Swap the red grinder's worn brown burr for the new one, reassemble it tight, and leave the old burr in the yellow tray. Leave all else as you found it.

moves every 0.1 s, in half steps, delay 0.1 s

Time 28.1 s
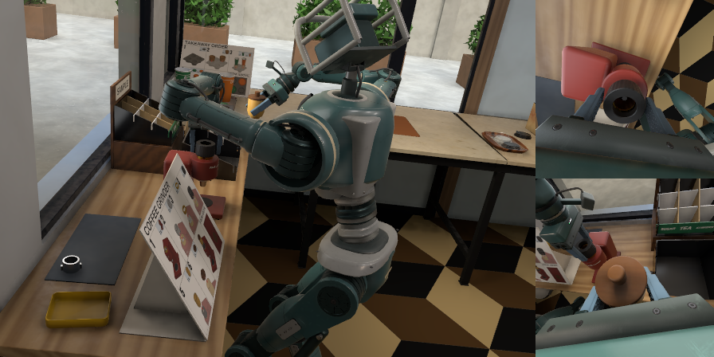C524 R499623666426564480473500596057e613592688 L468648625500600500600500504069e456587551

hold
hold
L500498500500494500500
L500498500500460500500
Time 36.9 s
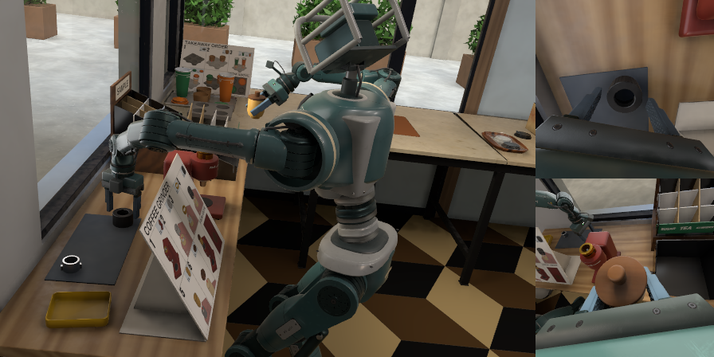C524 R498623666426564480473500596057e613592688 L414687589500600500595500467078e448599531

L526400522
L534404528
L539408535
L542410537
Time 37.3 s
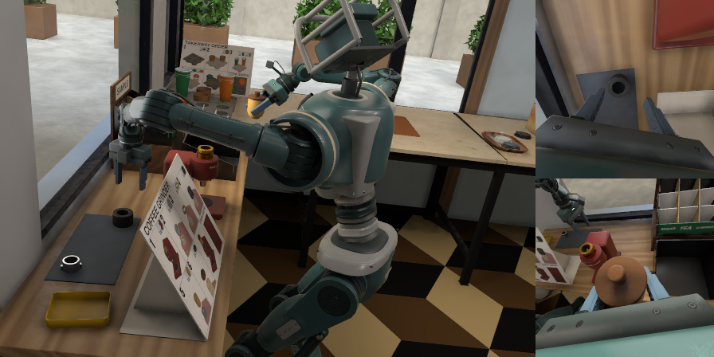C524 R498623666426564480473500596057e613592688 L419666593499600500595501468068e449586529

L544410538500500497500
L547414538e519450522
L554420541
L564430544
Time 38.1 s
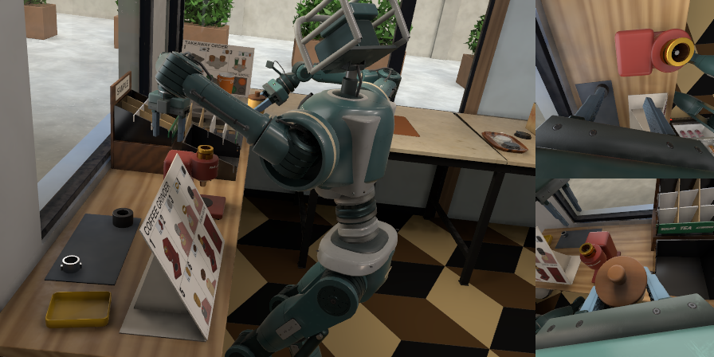C524 R499623666426564480473500596057e613592688 L443634611500600500595500468068e457568538

L591494552
L583512546
L568528536
L540538523
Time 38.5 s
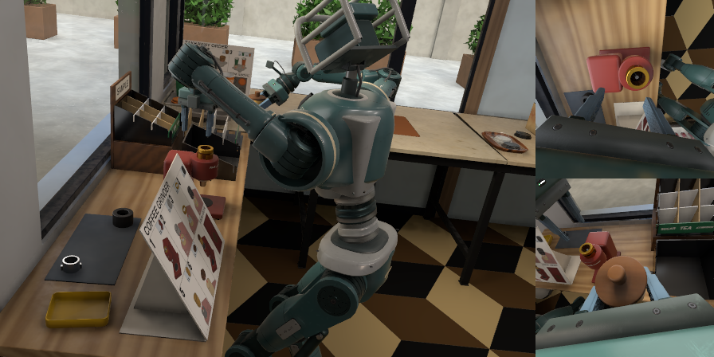C524 R499623666426564480473500596057e613592688 L462633622500600500595500469068e463565548

L516536509
L502522501
hold
L500500500
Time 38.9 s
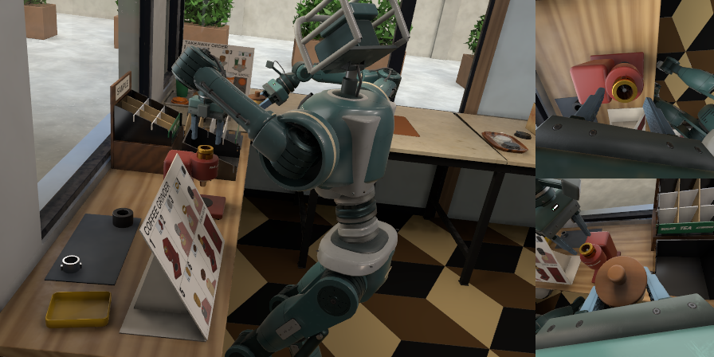C524 R498623666426564480473500596057e613592688 L468640625500600500595500468068e463567552

hold
hold
L498516499
L500530497
L501534498
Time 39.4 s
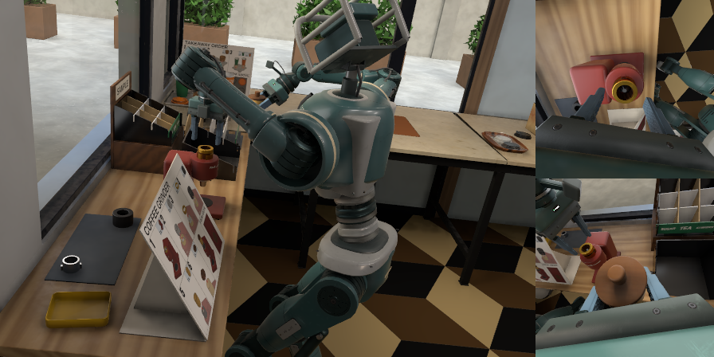C524 R499623666426564480473500596057e613592688 L468641625500600500595500468068e463567552

L500528500
L500518500
hold
hold
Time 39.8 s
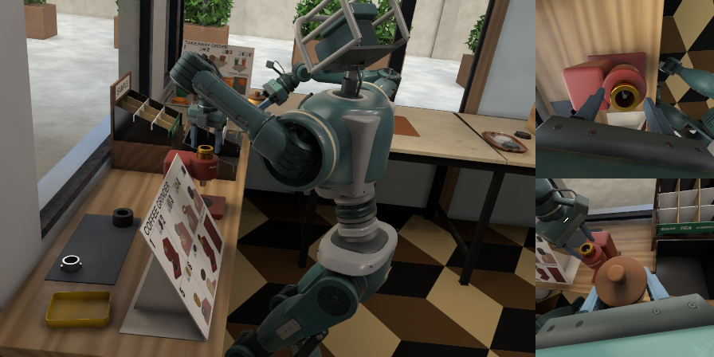C524 R498623666426564480473500596057e613592688 L468647625500600500595500468068e462570553

L500500500500500500466
hold
hold
hold
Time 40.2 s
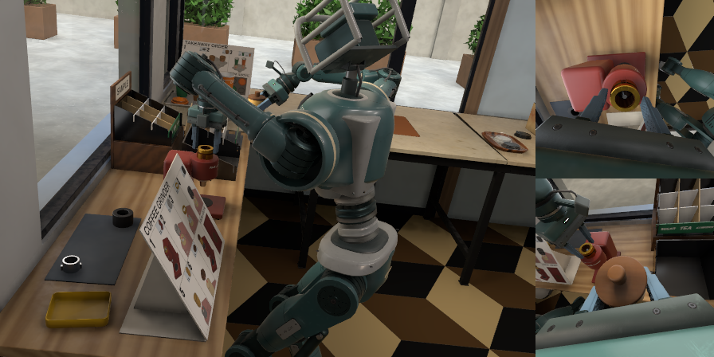C524 R498623666426564480473500596057e613592688 L468647625500600500595500468054e462570553

hold
hold
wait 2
L500482500
L498464499
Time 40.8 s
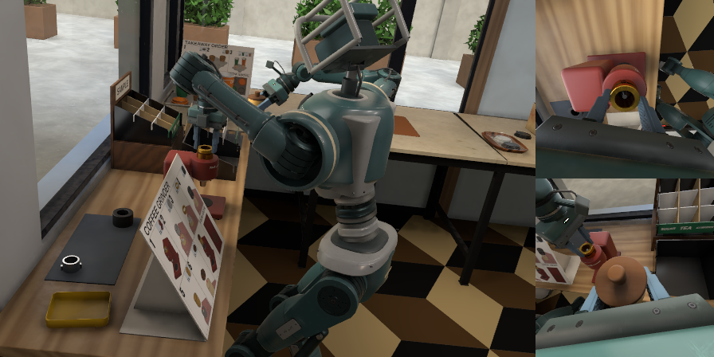C524 R498623666426564480473500596057e613592688 L468647625500600500595500468048e462570553

L494442495
L481434488
L451454472
L421486458
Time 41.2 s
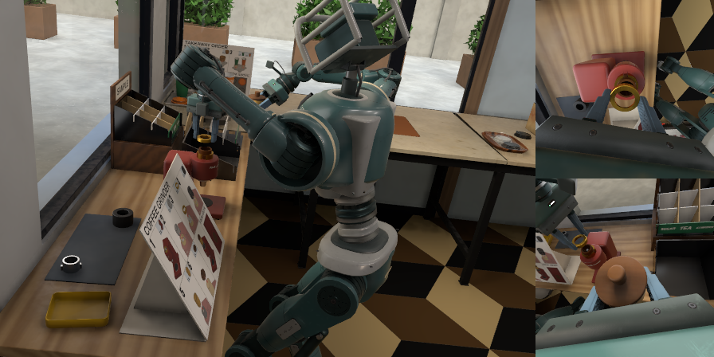C524 R499623667426564480473500596057e613592688 L466636624500600500595500468048e463566550

L406506449
L406512446
L412518443
L418526440
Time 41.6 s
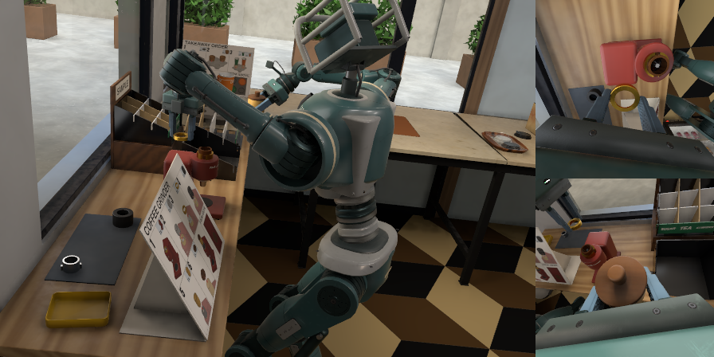C524 R498623666426564480473500596057e613592688 L448635614501600500595500469048e458568540

L426540436
L432550434
L442558434
L451564432
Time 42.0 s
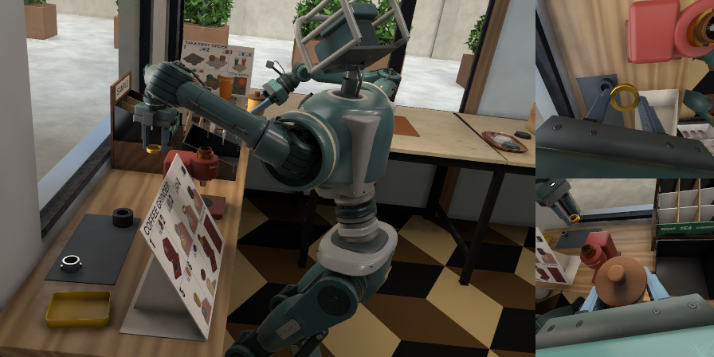C524 R498623666426564480473500596057e613592688 L431643600501600500595500469048e453573529

L456570432e488528456
L456570432
L456570432
L456570432
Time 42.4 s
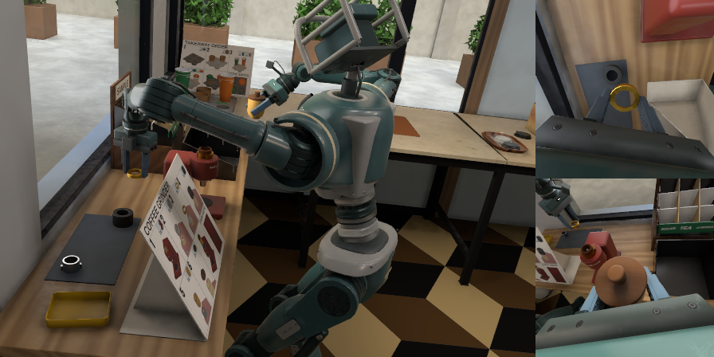C524 R499623666426564480473500596057e613592688 L421658585501600500595499468048e450580520

L460574437
L462578444
L471584458e495556481
L482584471
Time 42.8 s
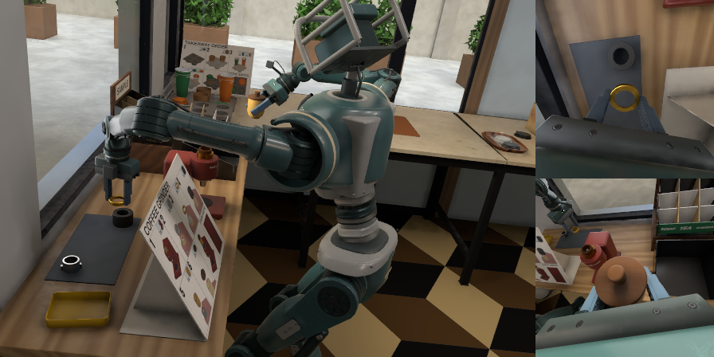C524 R499623666426564480473500596057e613592688 L413674572501600500595499468048e448589513

L492568487
L498546496
L500522500
hold
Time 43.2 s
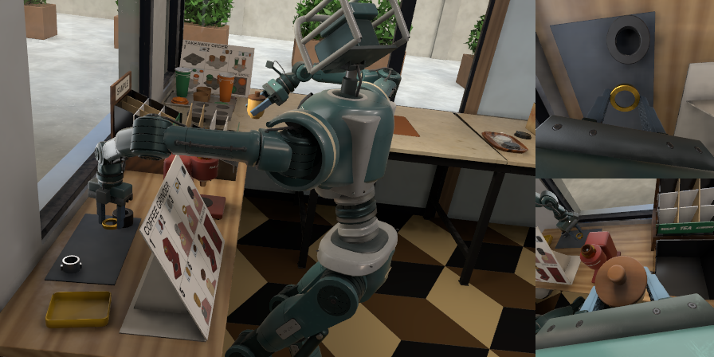C524 R498623666426564480473500596057e613592688 L410689568501600500595500468048e448598513

hold
hold
hold
L500512500
L499526502
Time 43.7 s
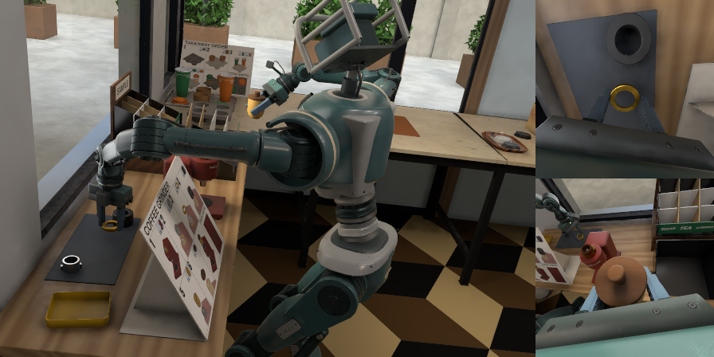C524 R499623666426564480473500596057e613592688 L410690568500600500595500468048e448599513

L500532503
L500528503
L500520500500500503500
L498516499
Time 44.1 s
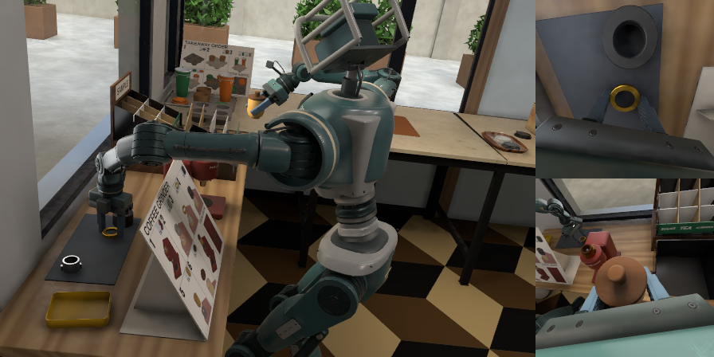C524 R498623666426564480473500596057e613592688 L410696568500600500595500468048e447602515

hold
L500504500
L500502500
hold
L500502500500500500516
hold
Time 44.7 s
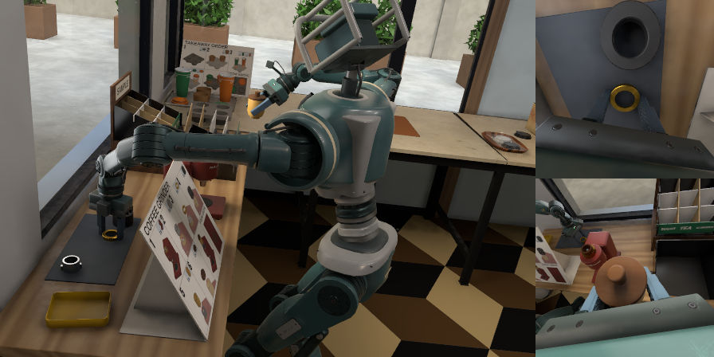C524 R499623666426564480473500596057e613592688 L410697568500600500595500468048e448603515

hold
hold
hold
hold
L500478500
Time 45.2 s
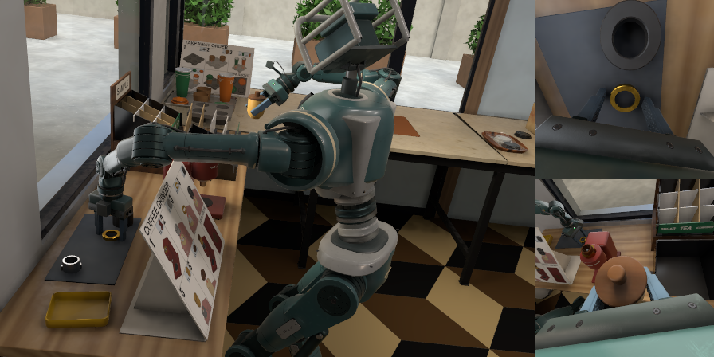C524 R499623666426564480473500596057e613592688 L410698568500600500595500468064e448603515

L502452501
L504424508
L509408514
L518404529
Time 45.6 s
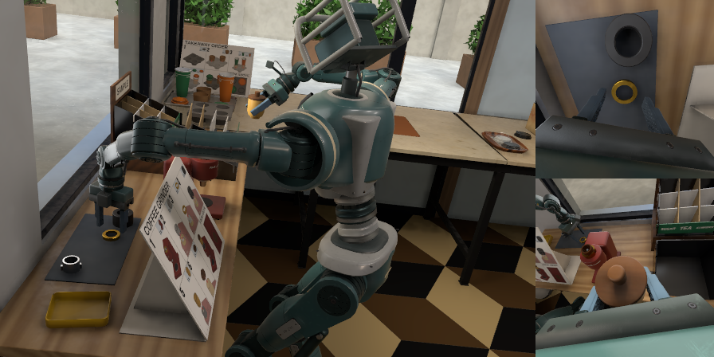C524 R498623666426564480473500596057e613592688 L411688569499600500595501468064e448598513

L527408541
L534416554
L540422560
L540426563
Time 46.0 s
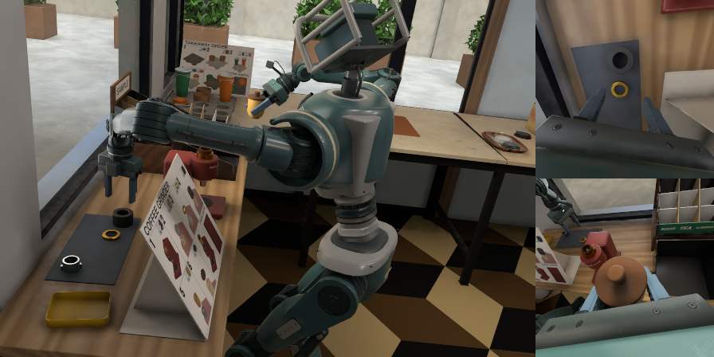C524 R498623666426564480473500596057e613592688 L416668577499600500595501469064e448588514

L540426563e510458540
L540426563500502497500
L542426564
L546430565
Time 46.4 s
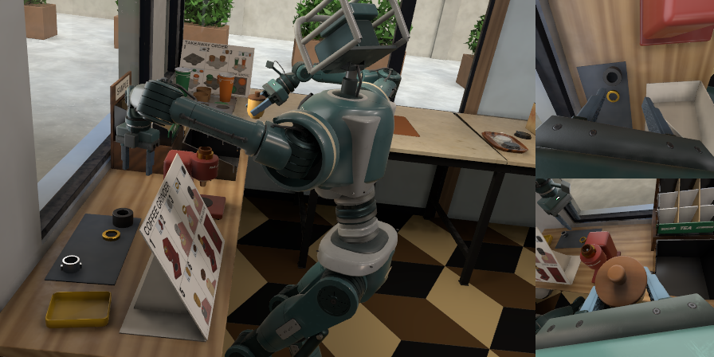C524 R499623666426564480473500596057e613592688 L424652591500600500595500468064e450580522

L552434564
L560444563
L570456563
L580468561
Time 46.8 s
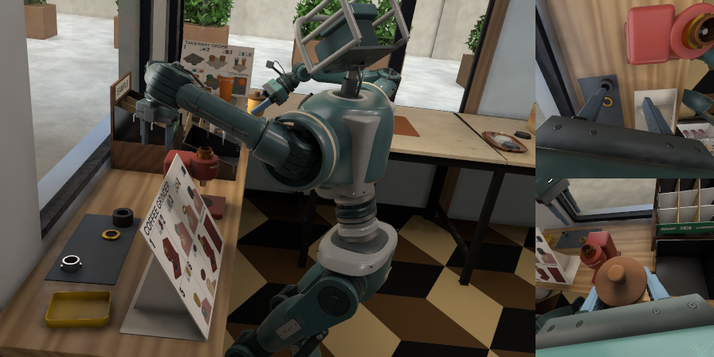C524 R499623666426564480473500596057e613592688 L435638605500600500595500468064e454573532

L586478555
L590486553
L591496549
L582512545
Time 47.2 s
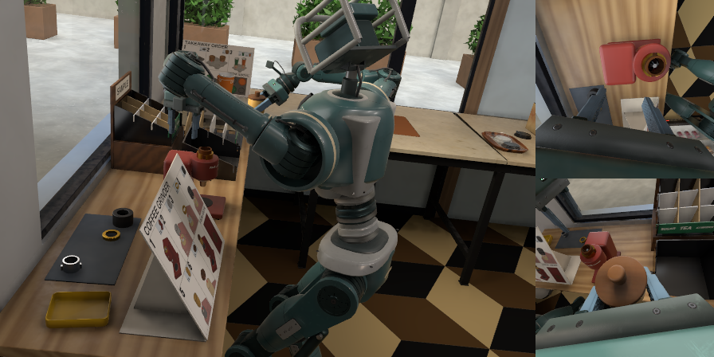C524 R498623666426564480473500596057e613592688 L453633617500600500595500468064e458568542

L568528536
L541538521
L516538509
L502522501
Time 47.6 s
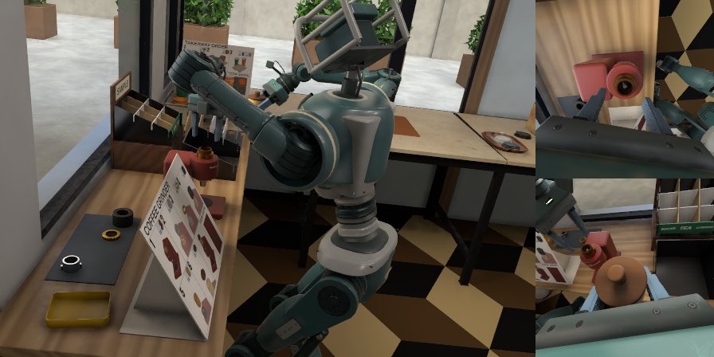C524 R499623667426564480473500596057e613592688 L468638625500600500595500468064e462569550

L500508500
hold
hold
hold
L500514500
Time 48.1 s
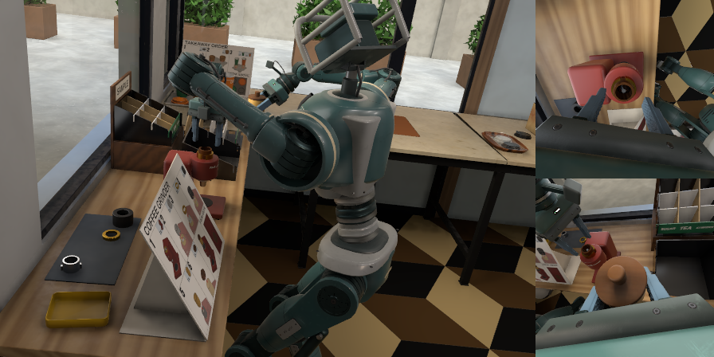C524 R499623666426564480473500596057e613592688 L468641625500600500595500468064e461570551

L499530502
L497536500
L497528500
L498516499
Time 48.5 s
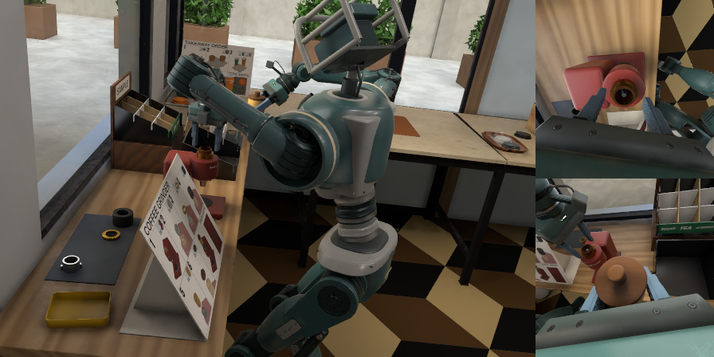C524 R498623666426564480473500596057e613592688 L468646625500600500595500468064e461573552

L500506500
hold
L500500500500500500462
hold
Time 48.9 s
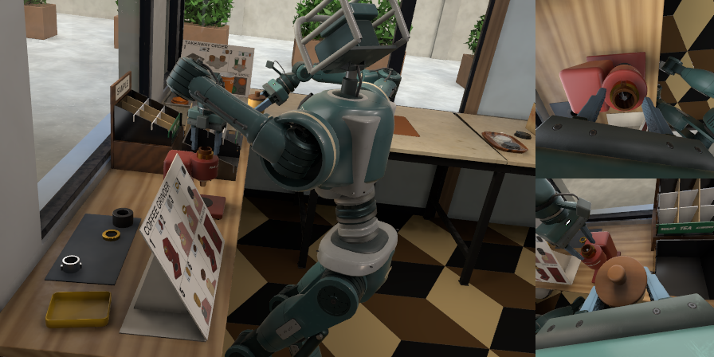C524 R499623666426564480473500596057e613592688 L468648625500600500595500468064e460574552

hold
hold
hold
hold
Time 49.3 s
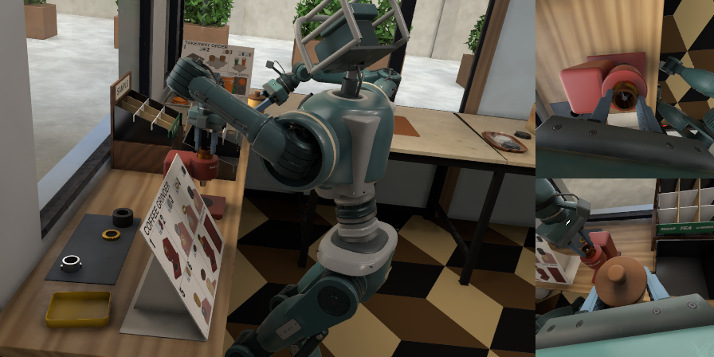C524 R498623666426564480473500596057e613592688 L468648625500600500595500468040e460574552

hold
hold
L500482500
L498462499499504502500
L494438495502520501500
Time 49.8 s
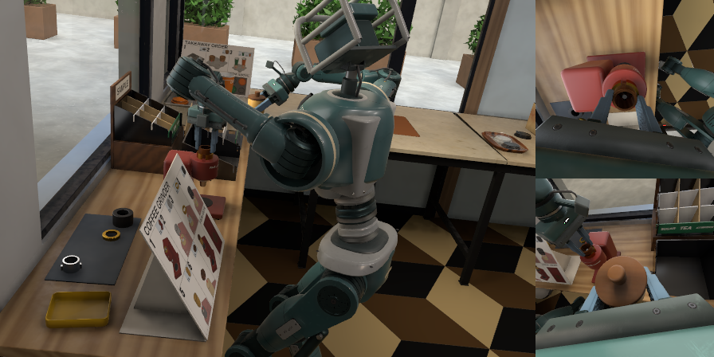C524 R498623667426564480473500596057e613592688 L467646625500600500595500467040e461573552

L481428488500538500500
L452450474500552500500
L423482459500558500500
L406502449500560500500
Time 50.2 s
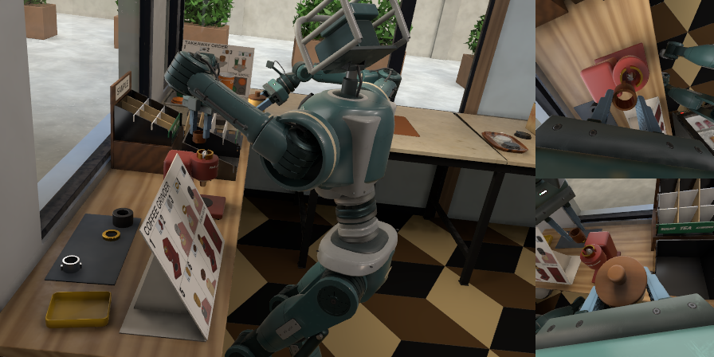C524 R499623667426564480473500596057e613592688 L460634621500600500580500441040e460569547

L405508443500558500500
L411510435499554502500e478516443
L419514428499554502500e482514438
L428518420500558503500
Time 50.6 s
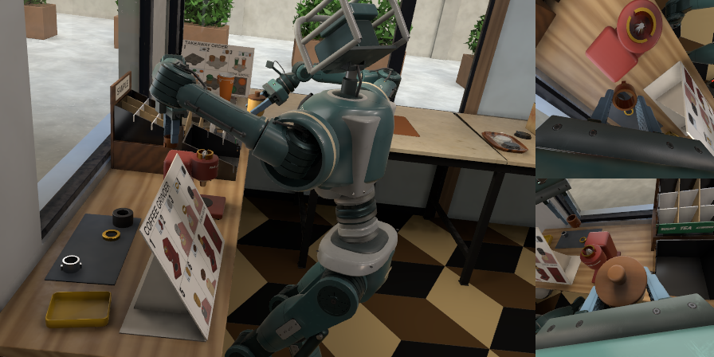C524 R498623666426564480473500596057e613592688 L441636608500600500549500413040e454574535

L438524410500564500500
L450526404500564500500
L459528401499560502500
L463528399499558502500
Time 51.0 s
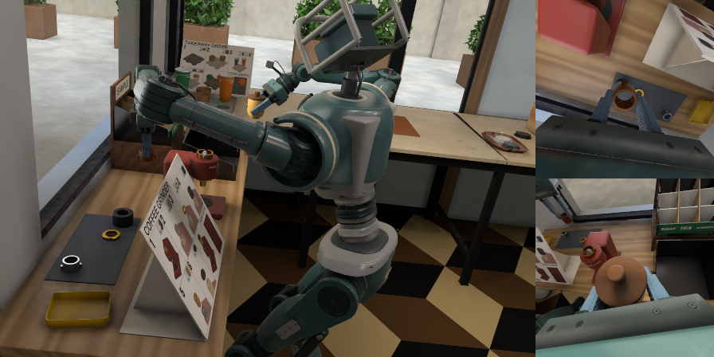C524 R498623666426564480473500596057e613592688 L428641588500600500506500400040e450579519

L463530399500556500500
L466530399500556500500
L469528399500556500500e515518421
L473528397499556502500e520516425
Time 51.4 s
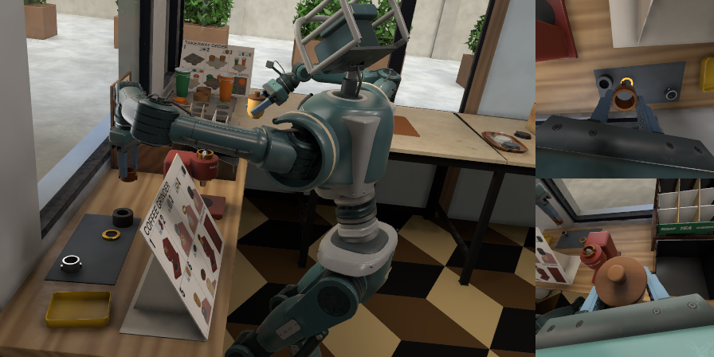C524 R498623666426564480473500596057e613592688 L421648567500600500465500406040e451585500

L474528395499556502500e524520425
L477526395500556500500e529522426
L480526394500558500500
L484526392499558502500
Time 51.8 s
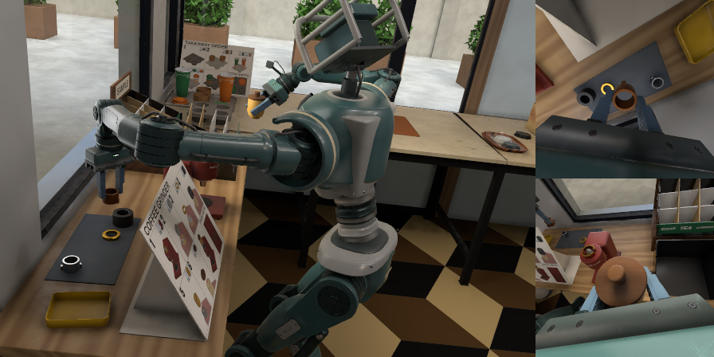C524 R498623666426564480473500596057e613592688 L415654544500600501430500429040e456589484

L486526393499558502500
L487524392498556499500
L490524392498556499500
L491524393499556502500
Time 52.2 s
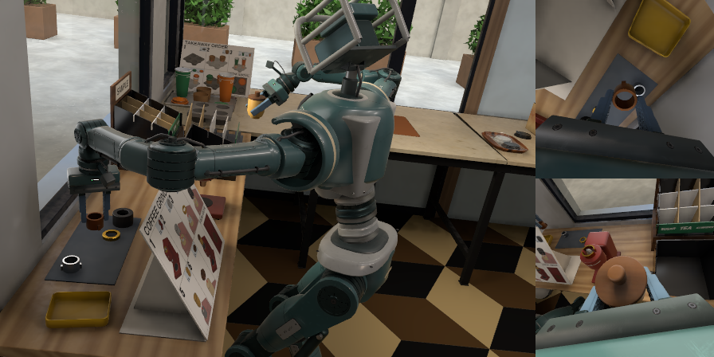C524 R498623666426564480473500596057e613592688 L412659521500600500407500464040e464594470

L491524393499558502500
L491526400500564500500
L492534411500564500500
L495554431499542502500
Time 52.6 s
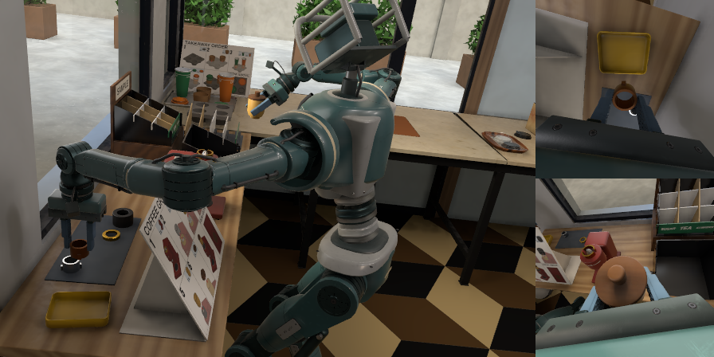C524 R498623666426564480473500596057e613592688 L410665499500600500400500508040e473598460

L497570448
L497564470
L498546489
L498524499
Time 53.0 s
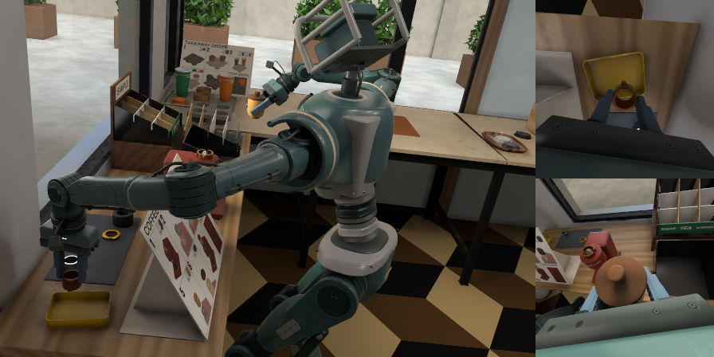C524 R498623666426564480473500596057e613592688 L410678489500600500402500520040e475600458

hold
hold
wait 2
L502520501
L500542500e484500511
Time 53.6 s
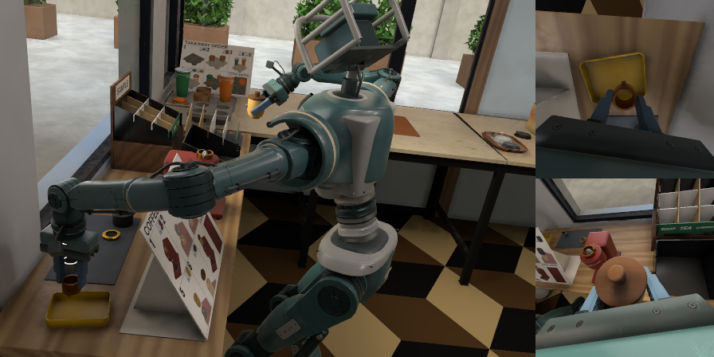C524 R498623666426564480473500596057e613592688 L410680489499600500402499520040e475601459

L500552500e482500514
L500546500500500500500
L500536500
L500524500
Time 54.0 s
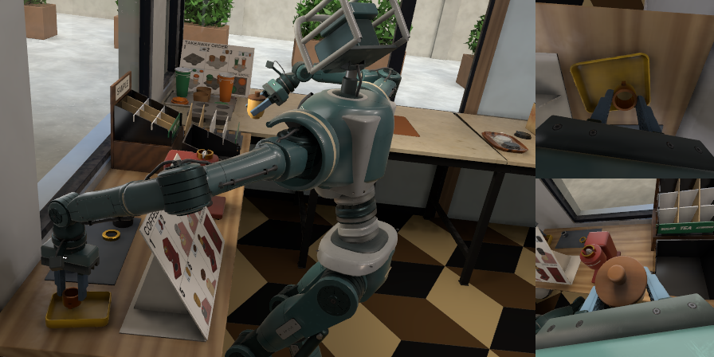C524 R498623666426564480473500596057e613592688 L410690489500600500402500520040e471601462

hold
hold
hold
L500502500500500500514
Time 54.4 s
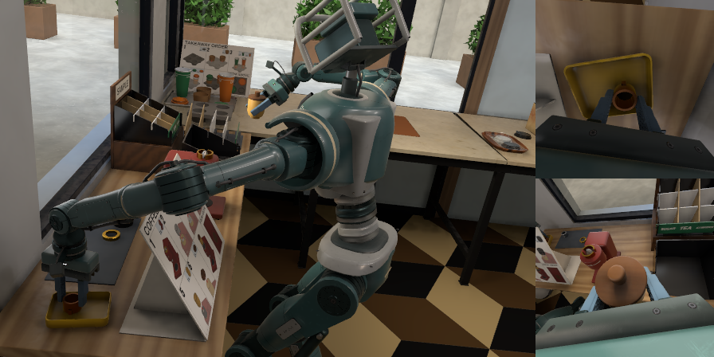C524 R499623666426564480473500596057e613592688 L410693489500600500402500520040e470602463

hold
hold
hold
hold
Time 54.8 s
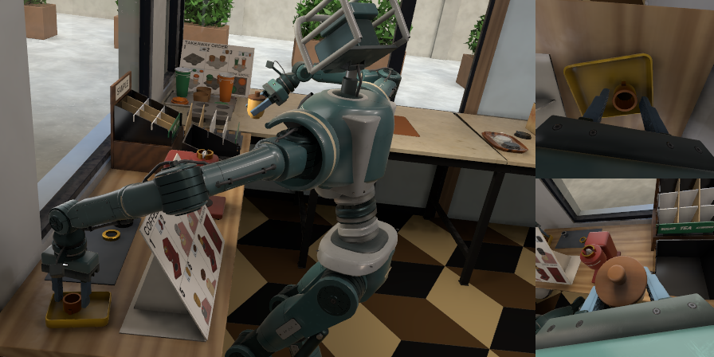C524 R499623666426564480473500596057e613592688 L410693489500600500402500520054e470602463

hold
L500480500
L502456501
L498432509
L495420524501504498508
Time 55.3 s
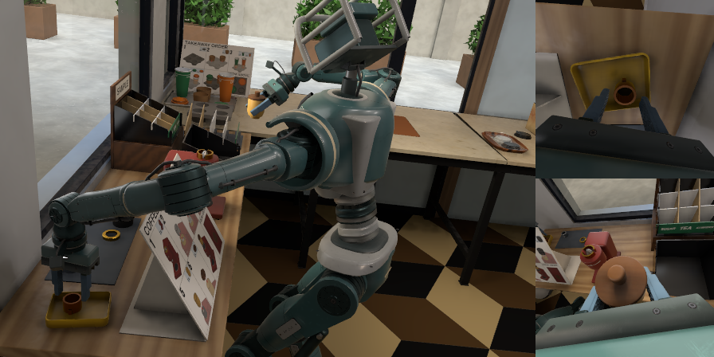C524 R498623666426564480473500596057e613592688 L410687489500600500402500520054e472601461

L489438537498526499500
L487464550498550499500
L482484567500564500500
L479494580500570500500e459488547
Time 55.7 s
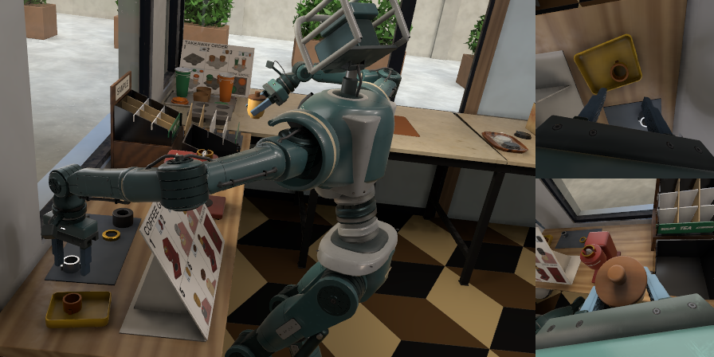C524 R499623666426564480473500596057e613592688 L407676498500600500410500544062e471599462

L477498586500570500500e453488555
L476496585500570500500e458492556
L481502571500570500500e464498551
L481510558500566500500
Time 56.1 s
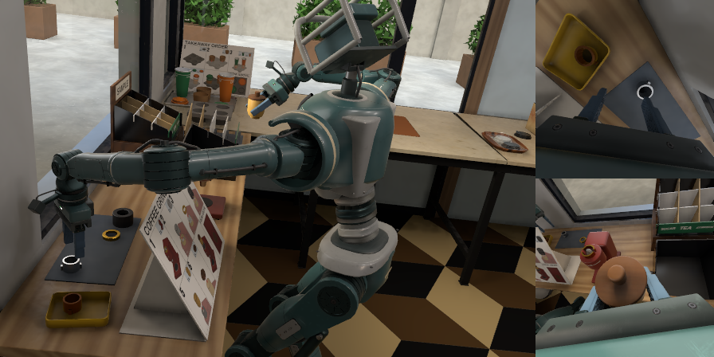C524 R499623666426564480473500596057e613592688 L402675516500600500444500583062e462597473

L476528547502544501500
L474546541502520501500
L478548526
L484538511
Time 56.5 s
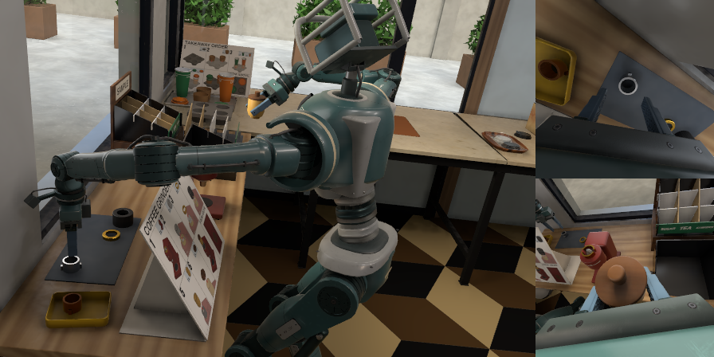C524 R498623666426564480473500596057e613592688 L398682526500600500469500595062e455600483

L493520500
hold
hold
L500500500
hold
